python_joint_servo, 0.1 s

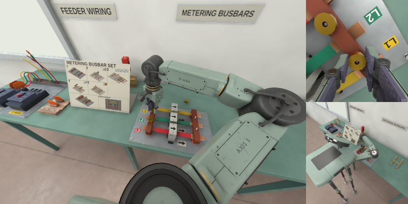R joints 50 106 -76 123 -70 93 -69, 600 93 77, 1 0 -100, 59 81 0, 25. Torso joints 620. Base. Head 12 45. Camera 235 17 502, 69 15 -71, 21 -98 0
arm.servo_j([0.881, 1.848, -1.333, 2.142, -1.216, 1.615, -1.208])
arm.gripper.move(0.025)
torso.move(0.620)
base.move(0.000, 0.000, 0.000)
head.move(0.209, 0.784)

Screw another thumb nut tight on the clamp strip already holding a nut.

arm.servo_j([0.888, 1.900, -1.360, 2.140, -1.187, 1.567, -0.759])
arm.gripper.move(0.020)
